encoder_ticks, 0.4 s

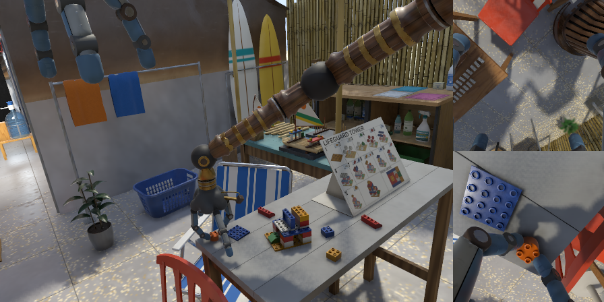R joints -1 60 -101 47 73 -62 -20, 710 77 26, 0 0 -100, 27 96 0, 26, tips 0 -23 178, 136 0 166, 0 23 178, -135 0 166. L joints -27 107 69 135 -116 -92 -22, 368 480 633, 0 0 -100, 0 -100 0, 195, tips 0 110 179, 110 0 179, 0 -110 179, -110 0 179. Torso joints 585. Base. Camera -65 572 642, 75 -57 -33, -63 -77 -10
2039,2733,895,2583,2884,1339,1824,26,0,-23,178,136,0,166,0,23,178,-135,0,166,1740,3262,2838,3584,729,999,1803,195,0,110,179,110,0,179,0,-110,179,-110,0,179,585,0,0,2048

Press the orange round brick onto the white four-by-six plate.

2045,2736,894,2594,2881,1334,1830,11,0,-15,174,123,0,174,0,11,172,-122,0,174,1740,3262,2838,3584,729,999,1803,195,0,110,179,110,0,179,0,-110,179,-110,0,179,585,0,0,2048
